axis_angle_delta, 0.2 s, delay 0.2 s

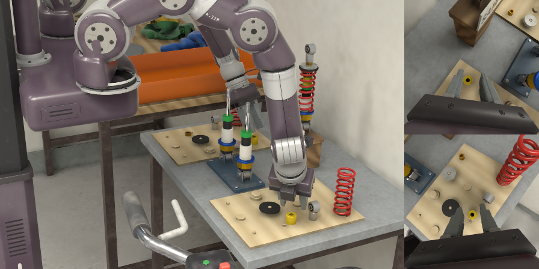R 472 -275 58, 36 36 -86, 72 -70 0, 38. L 586 133 59, 22 -46 -86, -91 -42 -1, 38. Base. Camera -260 -1369 840, 37 82 -43, 91 -40 1

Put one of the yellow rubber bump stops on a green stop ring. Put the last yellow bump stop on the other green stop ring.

right position: 0.0 0.2 -1.6
left position: 0.5 0.3 -1.7
base: 0.0 0.0 0.0
